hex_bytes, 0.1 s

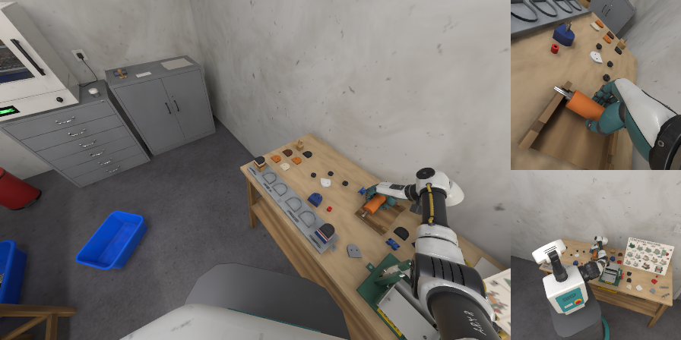R 508 648 368, 0 100 0, -61 0 79, 36, tips 15 20 125, 21 71 126, 4 71 126, -13 71 122, -27 73 109. Base. Camera 687, -1 76 65, 100 1 0

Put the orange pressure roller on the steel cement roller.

800800800800800800C8181384D7DB7FB7F17EC7FF80F7F17FF8127FC8007F2800800800800
